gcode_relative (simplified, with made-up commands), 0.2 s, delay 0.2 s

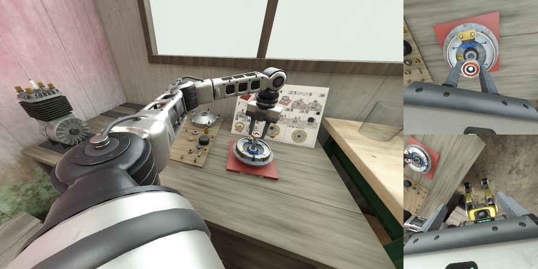R 340 25 488, 0 0 -100, 0 -100 0, 110. L 507 354 143, 0 0 -100, 36 -93 -1, 39. Base. Head 60 35. Camera 85 76 450, 42 71 -57, 86 -51 0

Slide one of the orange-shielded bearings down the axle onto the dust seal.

T2 G91 G1 X-0.1 Y0.2 Z-19.0 A0.0 B0.0 C0.0 S0.1
